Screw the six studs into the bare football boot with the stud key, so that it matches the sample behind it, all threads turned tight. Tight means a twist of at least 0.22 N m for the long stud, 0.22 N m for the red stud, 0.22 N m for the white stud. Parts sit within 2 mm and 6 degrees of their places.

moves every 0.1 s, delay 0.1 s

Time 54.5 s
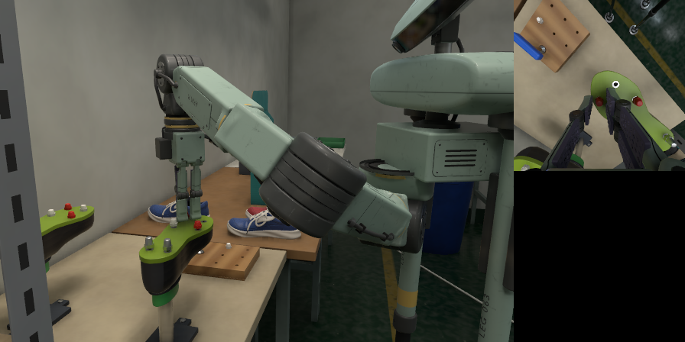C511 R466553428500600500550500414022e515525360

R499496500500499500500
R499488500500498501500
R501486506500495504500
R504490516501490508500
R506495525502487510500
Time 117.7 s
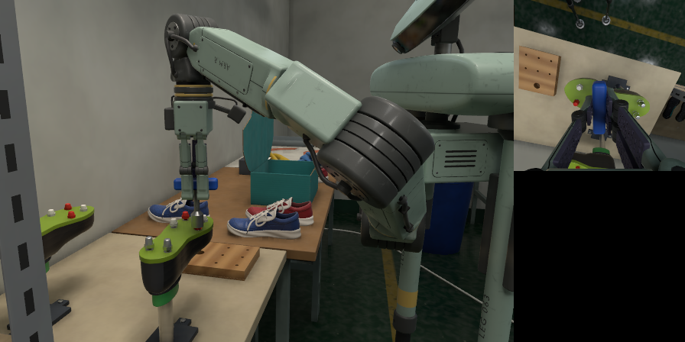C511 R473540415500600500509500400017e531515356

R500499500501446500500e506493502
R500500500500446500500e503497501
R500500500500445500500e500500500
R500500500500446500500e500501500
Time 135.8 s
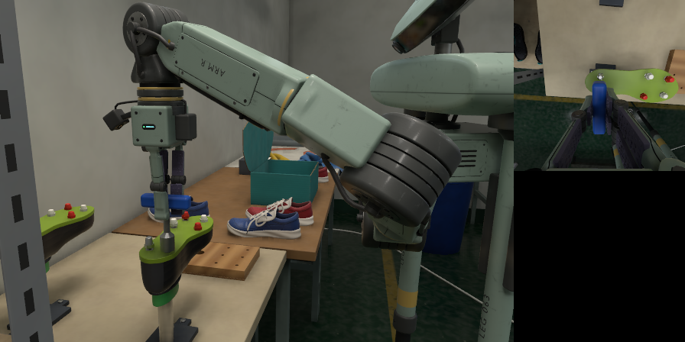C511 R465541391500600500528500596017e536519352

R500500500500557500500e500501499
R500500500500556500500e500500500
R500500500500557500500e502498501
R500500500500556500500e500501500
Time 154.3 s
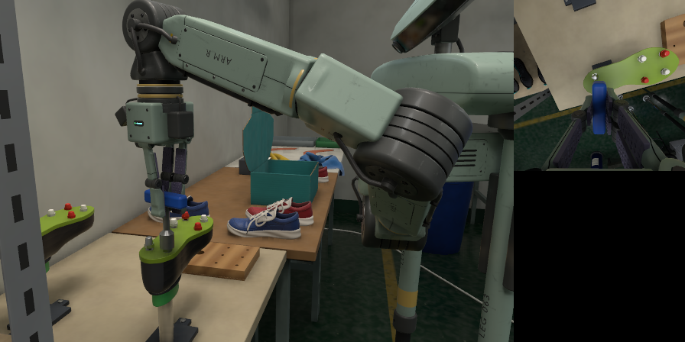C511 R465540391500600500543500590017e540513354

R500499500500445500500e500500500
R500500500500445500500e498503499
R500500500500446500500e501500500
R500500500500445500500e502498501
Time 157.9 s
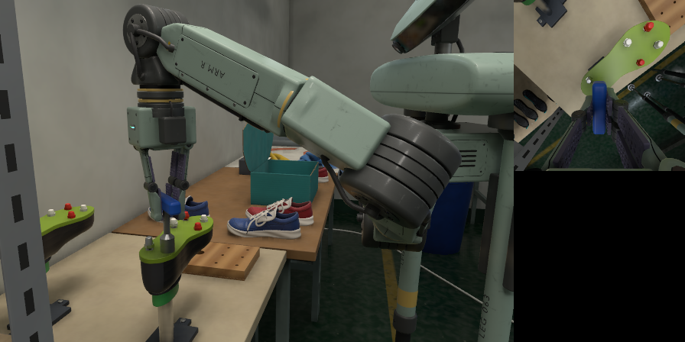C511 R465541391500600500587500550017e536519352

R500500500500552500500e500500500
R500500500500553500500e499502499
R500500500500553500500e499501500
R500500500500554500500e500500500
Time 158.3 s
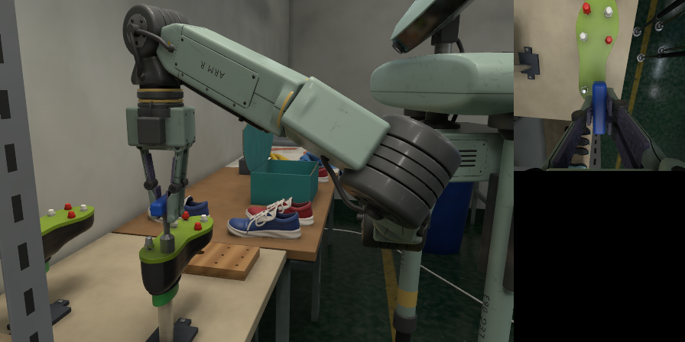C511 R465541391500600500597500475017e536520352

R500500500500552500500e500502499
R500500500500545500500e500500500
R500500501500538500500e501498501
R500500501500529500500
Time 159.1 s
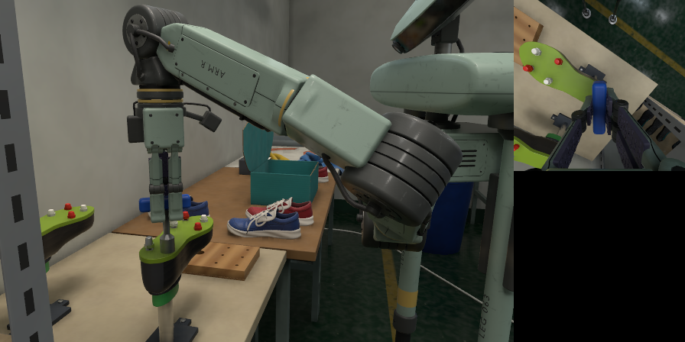C511 R465541391500600500529500404017e537519352

Re500500500
hold
hold
R500497501500497500500
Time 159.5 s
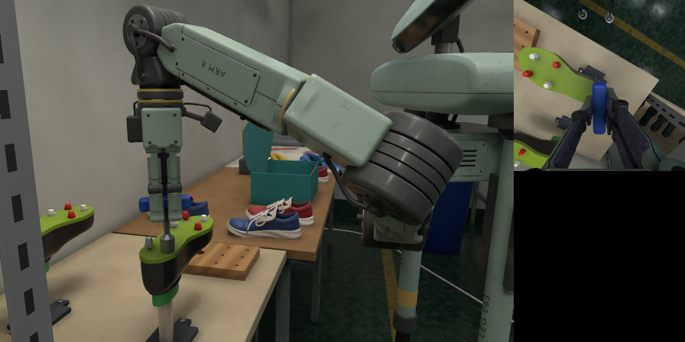C511 R465541391500600500524500403017e537519352

R500494500500489500500
R500493500500471500500
R500495500500453500500e509485506
R500498500500444500500e509487505
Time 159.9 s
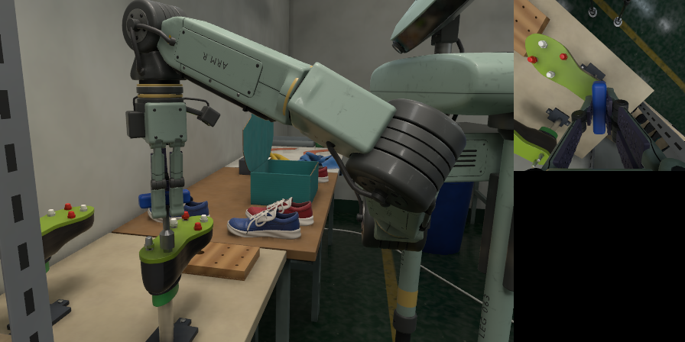C511 R465539391500600500552500414017e538516353

R500498500500444501500e504495502
R500497500500443501500e500500500
R500498500501443500500e499500500
R500498500501442500500e499499501
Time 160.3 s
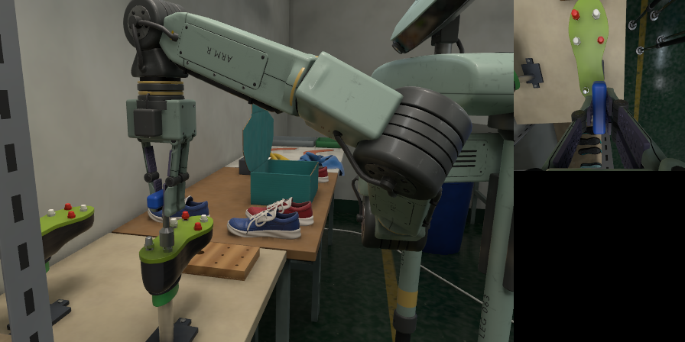C511 R465539391500600500598500481017e540513355

R500497500500443500500e498501500
R500497500500442500500e497502500
R500497500500447500500e499499501
R500495500500460500500e498499501
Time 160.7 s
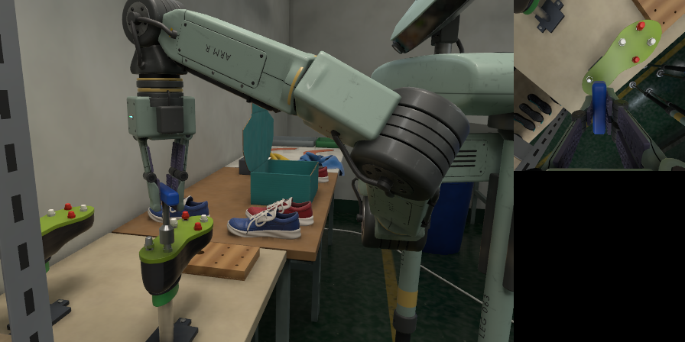C511 R465538391500600500580500560017e540513355

R499492500500474500500e495501501
R493494502500482500500e491499504
R486497504500484500500
R482500505500484500500
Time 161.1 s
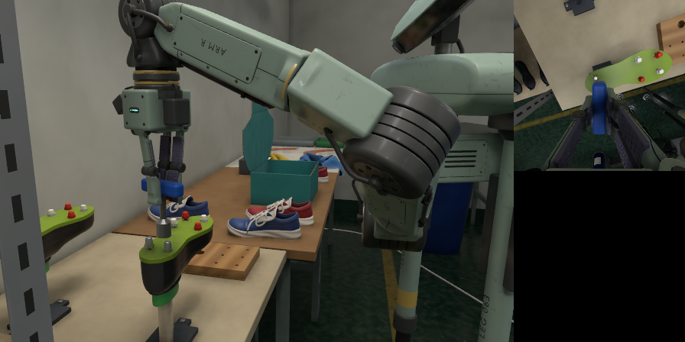C511 R463535392500600500552500586017e538513355

R483501504500484500500
R490504502500484501500
R497506501500482501500
R500504500500468500500e501502498
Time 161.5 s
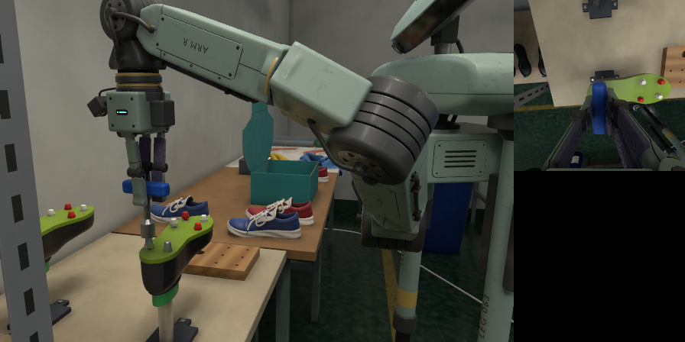C511 R457536393500600500530500596017e534510359

R500502500500452500500e499503498
R500502500500445500500e500501499
R501502500500443500500e501501499
R500502500500443500500e500502499
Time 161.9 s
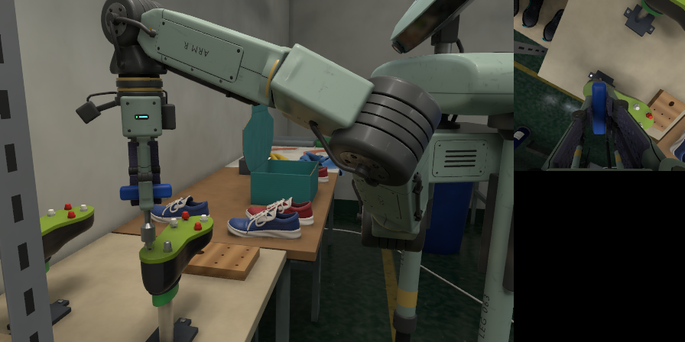C511 R458538393500600500461500592017e534510359

R500502500500444500500e500501499
R500502500500443500500e500501499
R500502500500443500500e500501499
R500502500500443500500e500501500
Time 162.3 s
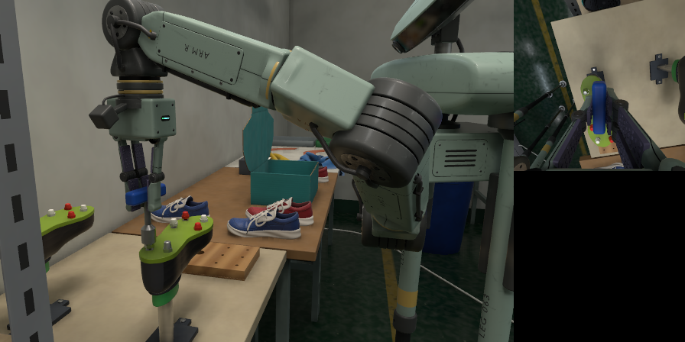C511 R458538393500600500406500534017e534510358

R500501500500446500500e499503499
R500503500500467500500
R500505500500487500500
R500504500
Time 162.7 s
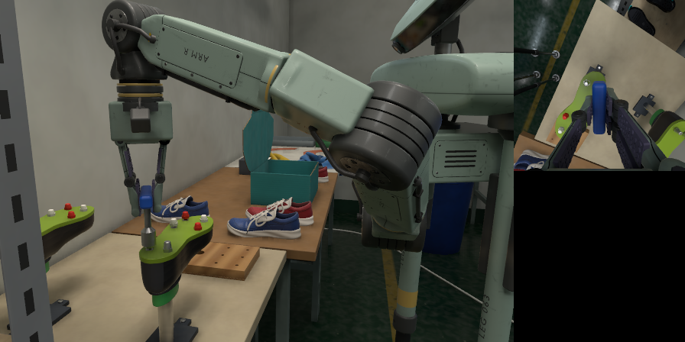C511 R458540393500600500404500474017e534511358

hold
hold
R500500500501523500500
R500500500500546500500
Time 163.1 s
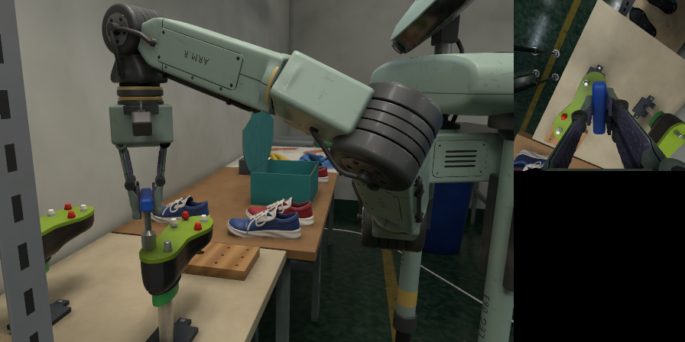C511 R458540393500600500403500476017e534511358

R500500500500556500500e485524492
R500500500500557500500
R500500500500556500500e490515496
R500500500500556500500e496506499
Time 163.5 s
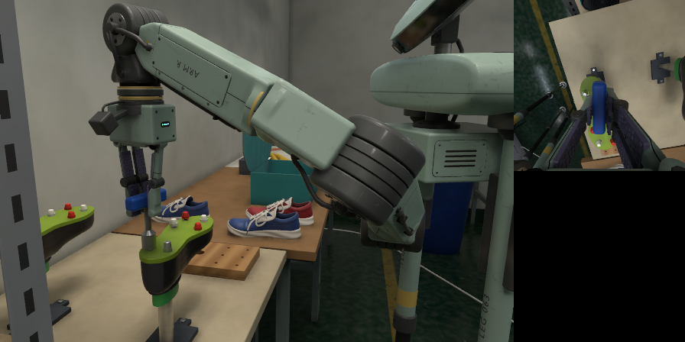C511 R458540393500600500416500554017e529520355

R500500500500556500500e500501500
R500500500500556500500e501500500
R500500500500556500500e500500500
R500500500500557500500e500500500
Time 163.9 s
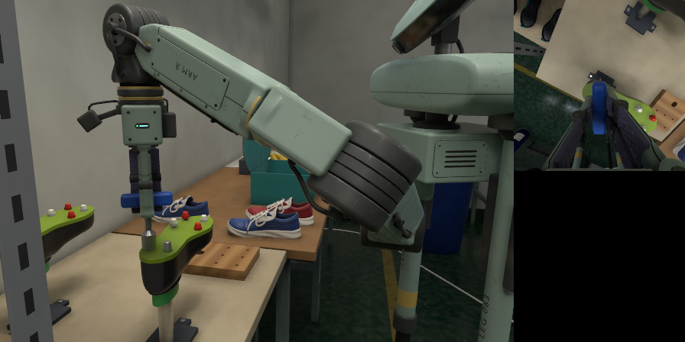C511 R458540393500600500484500599017e528521354

R500500500500556500500e500500500
R500500500500556500500e500500500
R500500500500557500500e500500500
R500500500500556500500e500500500
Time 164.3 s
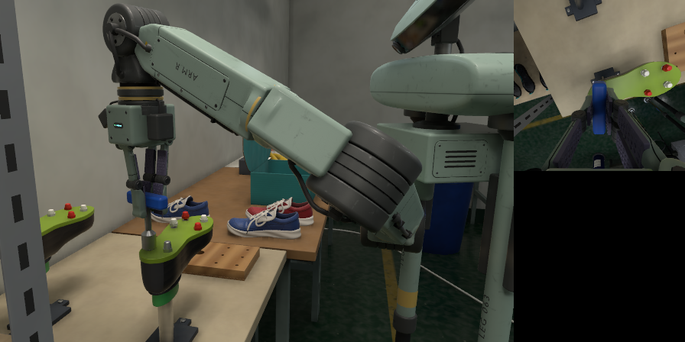C511 R458541393500600500561500579017e528521354

R499500500500557500500e500500500
R499501500500557500500e500500500
R500501500500557500500e500500500
R500500500500557501500e501500499
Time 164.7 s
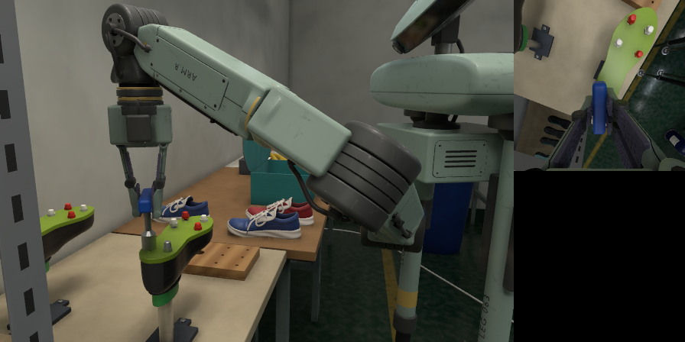C511 R458541393500600500600500507017e528521354

R500500500500556501500e501500499
R499500500500554500500e500500500
R499500500500540500500e501500500
R499499500500524500500
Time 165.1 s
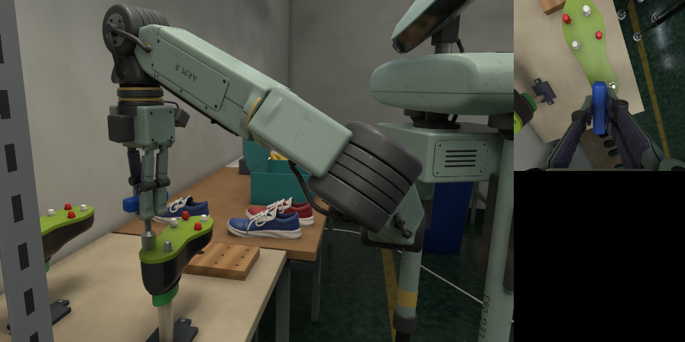C511 R458541393500600500576500435017e528522354

R500497500500506501500
R500495501500491501500
R500495501500471501500e509485504
R500497500500454500500e513479506
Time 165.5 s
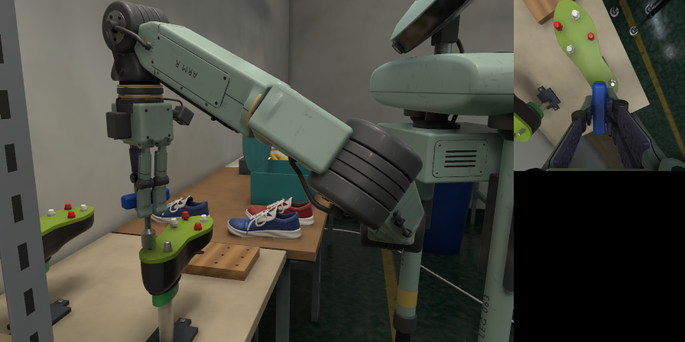C511 R458540393500600500575500434017e528521355

R500499500500445500500
R500500500500444500500
R500500500500443500500e508489504
R500500500501442500500e505494502
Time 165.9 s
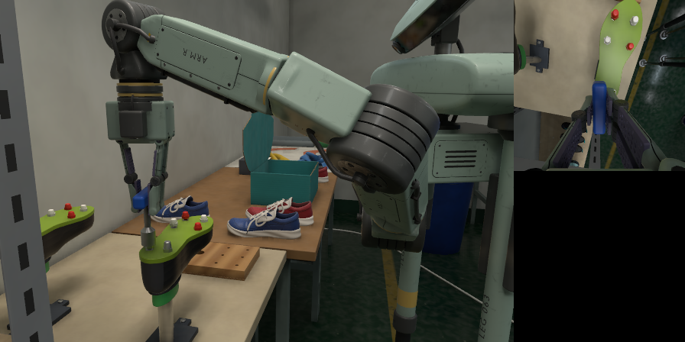C511 R458539393500600500600500508017e533512358

R500500499501444500500e502498500
R500499500500443500500e499502499
R500499500500443500500e500500500
R500500500500443500500e501499500
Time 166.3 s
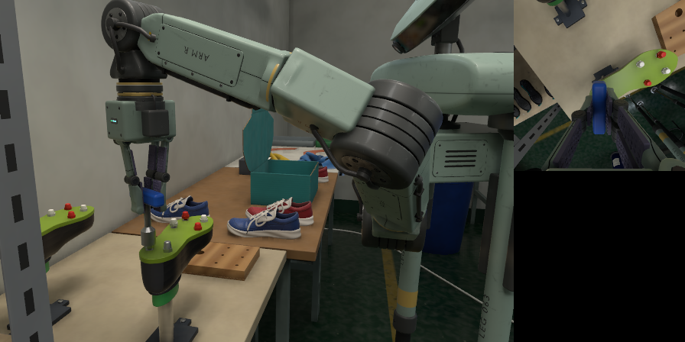C511 R458539393500600500561500579017e534511358

R500500500500444500500e499502499
R500500500500444500500e500500500
R500500500500444500500e500499501
R501499500500442500500e498502499
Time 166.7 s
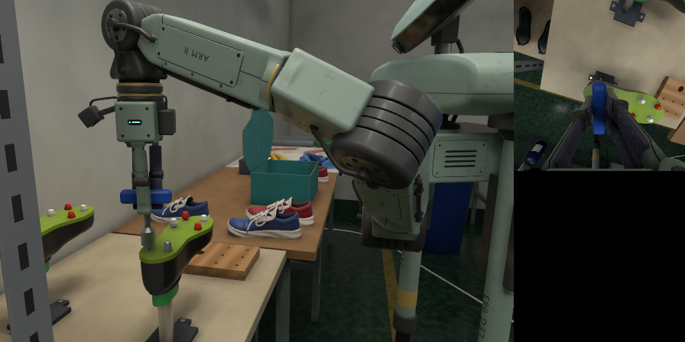C511 R457539393500600500483500598017e534511358

R500500500500443500500e500500500
R500500500500443500500e501498501
R500499500500443500500e500499501
R500499500500444500500e500500500
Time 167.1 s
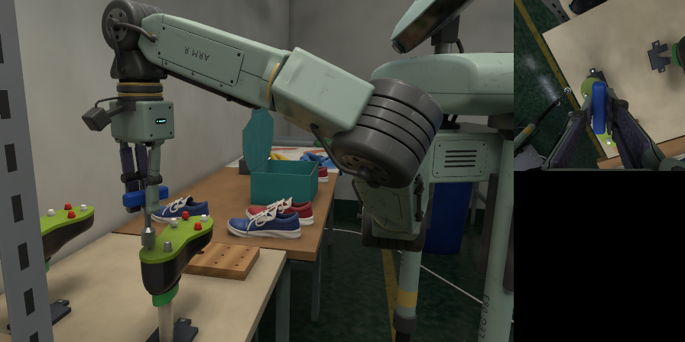C511 R458539393500600500415500553017e534510358

R500500500500443500500e500500500
R500501500500446500500e501500500
R500503500500467500500e499504498
R500505500500488500500e497508496
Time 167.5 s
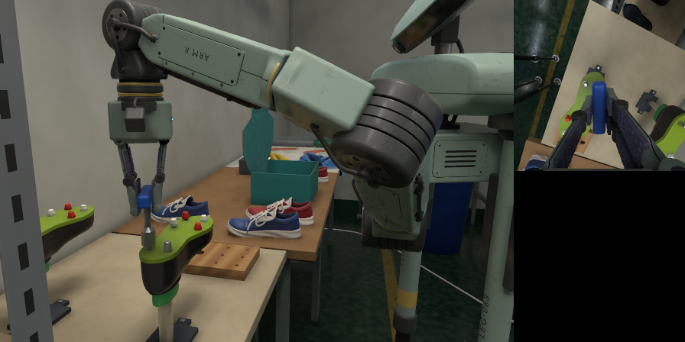C511 R458539393500600500403500477017e534510358

Re497507496
R500501500
hold
hold
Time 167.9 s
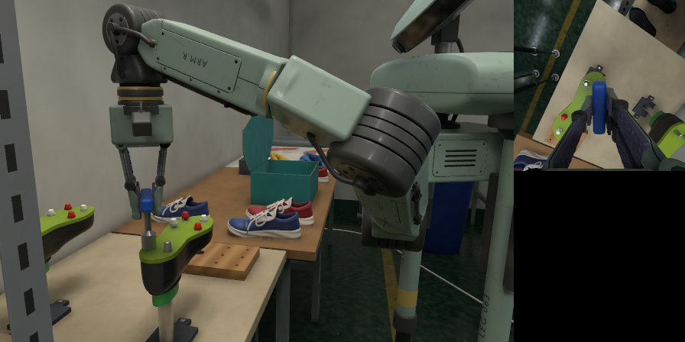C511 R458541393500600500404500473017e533513357

R500500500501523500500
R500500500500546500500
R500500500500557500500
R500500500500557500500e492511497
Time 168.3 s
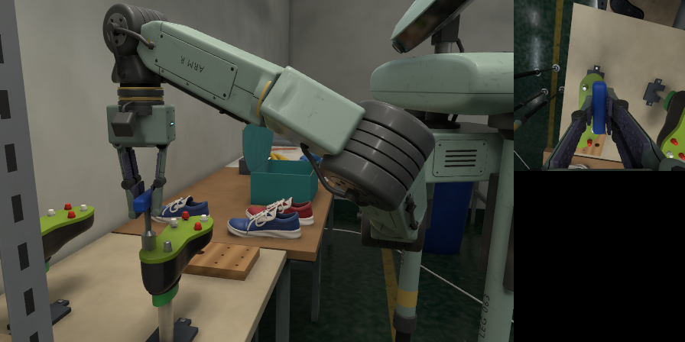C511 R458541393500600500401500515017e531516356

R500501500500557500500e498506498
R500500500500556500500e500501500
R500500500500556500500e501498501
R500500500500555500500e499501500
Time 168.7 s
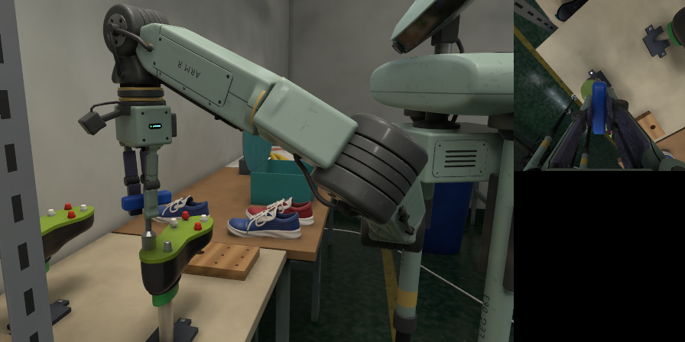C511 R458541393500600500445500584017e529519355

R500500500500556500500e500499500
R500500500500556500500e497503499
R500500500500557500500e499501500
R500500500500557500500e499502500
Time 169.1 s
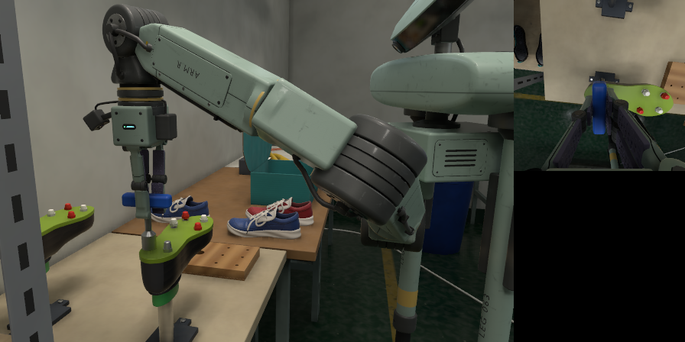C511 R458541393500600500524500597017e529520355

R500500500500557500500e500500500
R500500500500556500500e501498500
R500500500500556500500e500500500
R500500500500557500500e501498501
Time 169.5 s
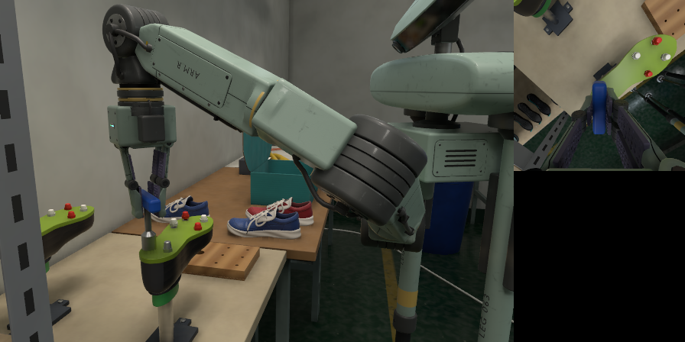C511 R458541393500600500588500548017e529520355

R499500500500557500500e500501500
R500500500500557500500e500500500
R500500500500558500500e501499500
R500500500500554500500e500500500
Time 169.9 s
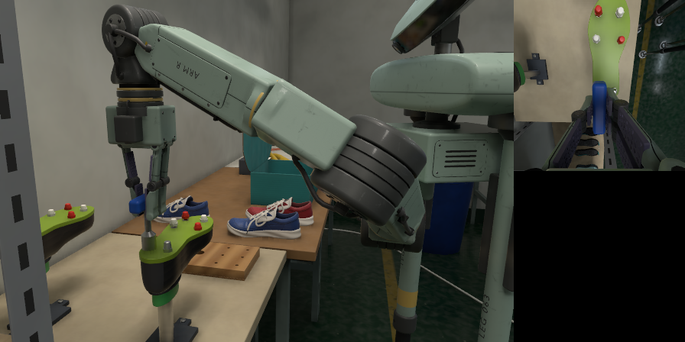C511 R458541393500600500595500468017e529520355

R500500500500541500500
R500500500500523500500e500499500
R500497500500506500500
R500494500500491501500
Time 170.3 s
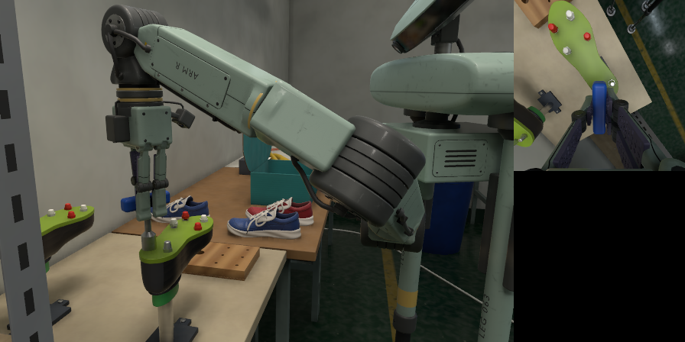C511 R458541393500600500567500426017e529520355

R500495500500471501500
R500498501500453500500e513480507
R500500500500445500500
R500499500500444500500e508488505
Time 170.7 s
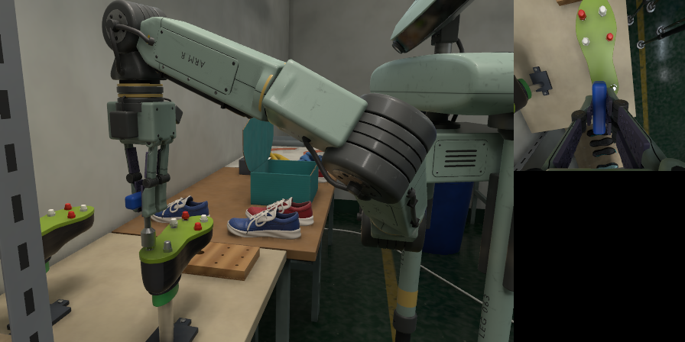C511 R458539393500600500594500467017e532514356

R500499500500444500500e504495502
R500500500501444500500e501498500
R500500500500443500500e500503498
R500500500500444500500e500500500
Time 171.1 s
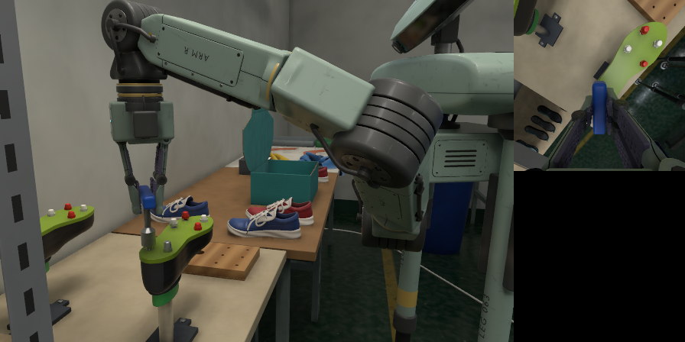C511 R458539393500600500588500547017e534510358

R500500500500443500500e501499501
R500499500500443500500e499502499
R500499500500443500500e500501500
R500500500500444500500e501498501
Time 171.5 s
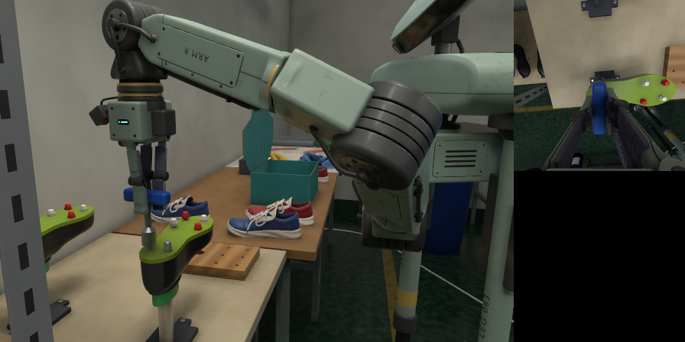C511 R458539393500600500524500597017e534511358

R500500500500443500500e501499500
R500500500500444500500e501500500
R500500500500443500500e500500500
R500499500500442500500e500500500
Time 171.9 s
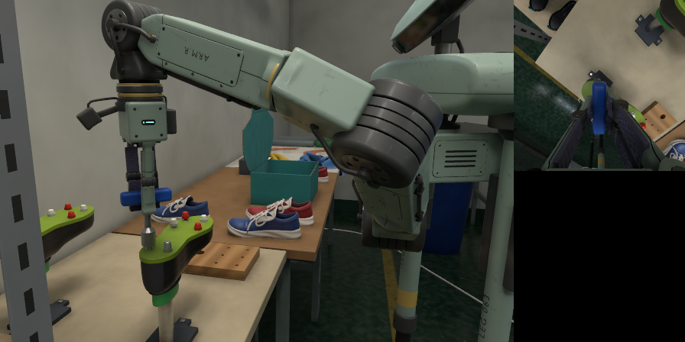C511 R458539393500600500444500583017e534510358

R500499500500444500500e500500500
R500500500500442500500e500501500
R500500500500443500500e502498500
R500500500500448500500e499503498
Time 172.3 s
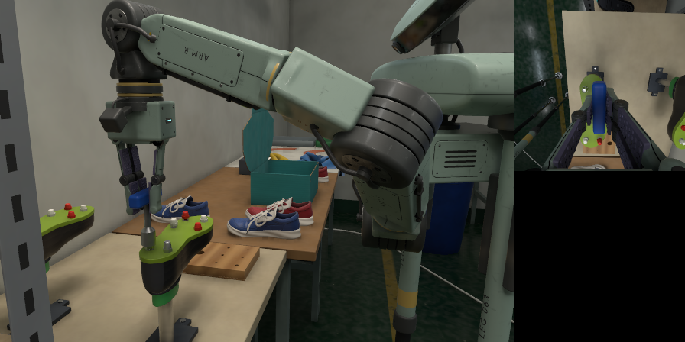C511 R458539393500600500401500513017e534511358

R501503500500467500500e497507497
R500506500
R500504500500498500500
hold
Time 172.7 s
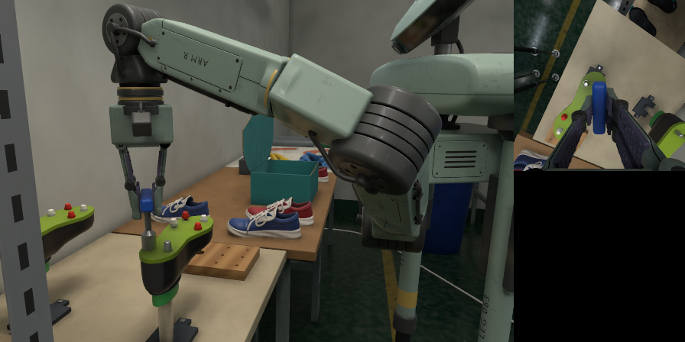C511 R458541393500600500404500473017e534512357

hold
hold
R500499500500523500500
R500500500500546500500
R500500500500556500500
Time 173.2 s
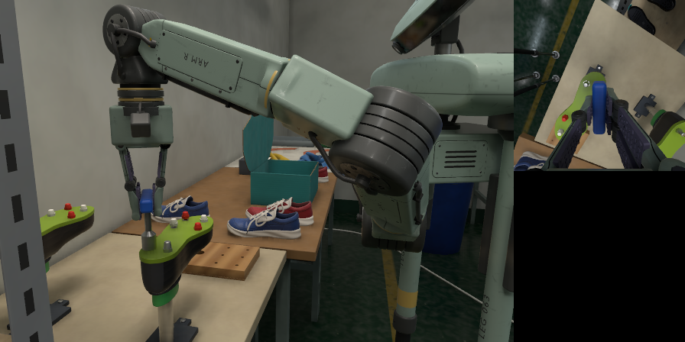C511 R458541393500600500401500484017e533513357

R500501500500556500500e489514496
R500500500500557500500e494509497
R500500500500556500500e499501500
R500500500500556500500e500500500
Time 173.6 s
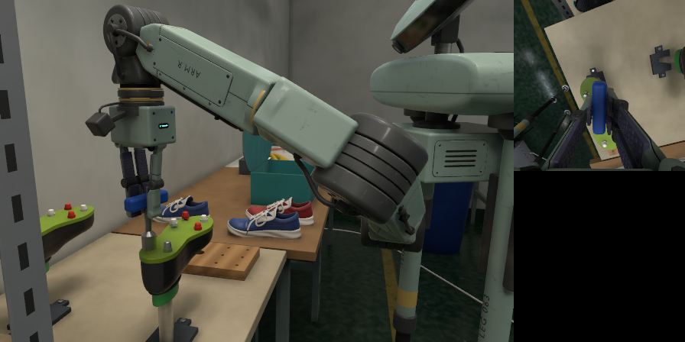C511 R458541393500600500422500562017e529520355

R500500500500557500500e500499500
R499500500500556500500e500498501
R500500500500555500500e499501500
R500500500500557500500e501499500
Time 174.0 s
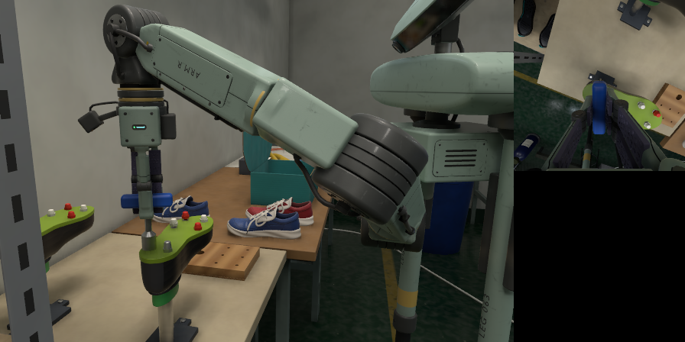C511 R458541393500600500493500600017e529519355

R500500500500556500500e500500500
R500500500500556500500e500500500
R500500500500558500500e498504499
R500500500500558500500e499501500
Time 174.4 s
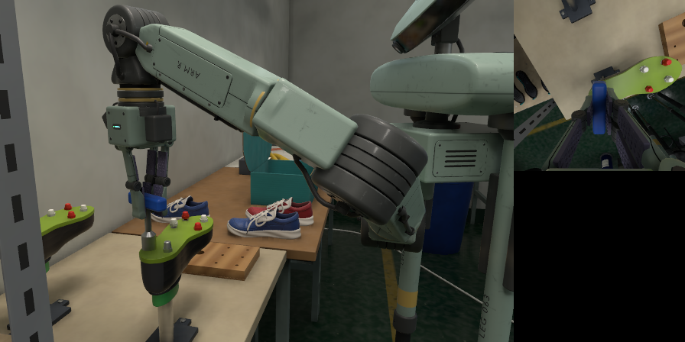C511 R458541393500600500568500573017e529520355

R499500500500556500500e501500500
R499500500500556500500e499501500
R500500500500557500500e501499500
R500500500500558501500e502500499
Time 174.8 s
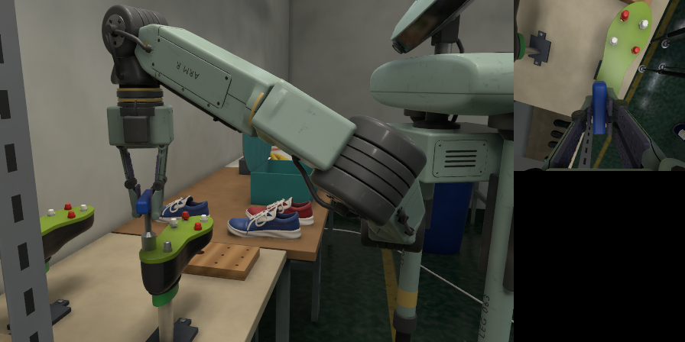C511 R458541393500600500600500498017e529520355

R500500500500555501500e502499500
R499500500500541500500
R499500500500523500500
R500497500500506500500
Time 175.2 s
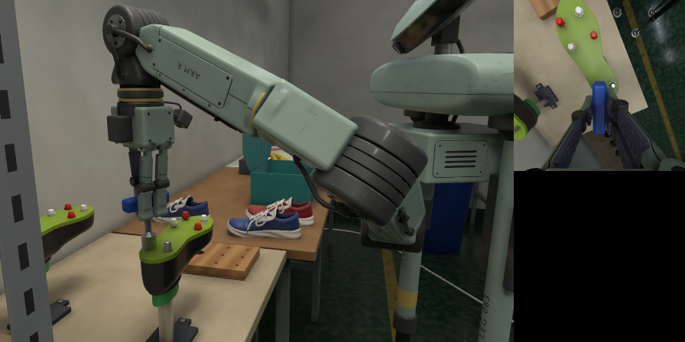C511 R458541393500600500572500431017e529520355

R500495500500491501500
R500495500500470501500e509484504
R500498500500453500500e511482505
R500499501500444500500
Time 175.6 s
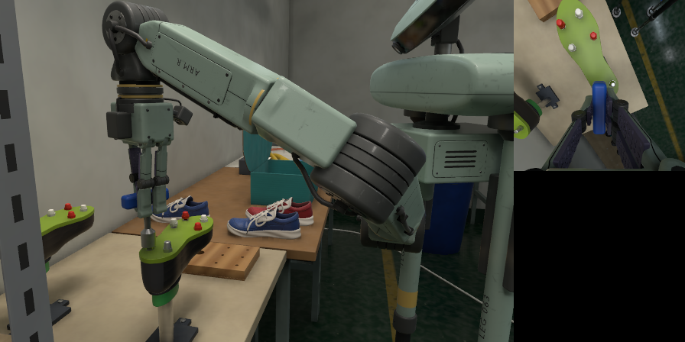C511 R458540393500600500580500440017e530518355

R500500500500443500500
R500500500500443500500e508490503
R500499500500443500500e504495501
R500500500500443500500e501500500
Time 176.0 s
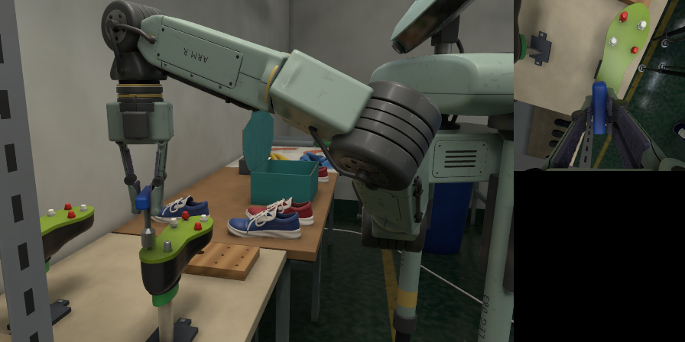C511 R458539393500600500598500518017e534511358

R500500500500443500500e500502499
R500500500500443501500e501500500
R500499500500443500500e500500500
R501499500500443500500e502498501
